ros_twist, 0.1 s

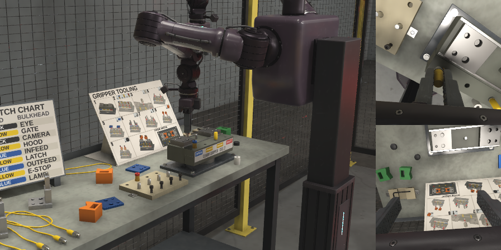R 530 -123 400, 0 0 -100, 0 100 0, 110. L 398 101 157, 0 0 -100, 46 -89 0, 12. Base. Camera -737 1559 657, 59 -76 -25, -79 -62 1

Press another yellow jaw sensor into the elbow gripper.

right_twist: {linear: {x: 0.000, y: 0.000, z: 0.000}, angular: {x: 0.00, y: 0.00, z: 0.00}}
right_gripper: {position: 0.110}
left_twist: {linear: {x: -0.042, y: -0.206, z: -0.029}, angular: {x: 0.02, y: 0.00, z: -0.50}}
left_gripper: {position: 0.000}
cmd_vel: {linear: {x: 0.000, y: 0.000}, angular: {z: 0.00}}
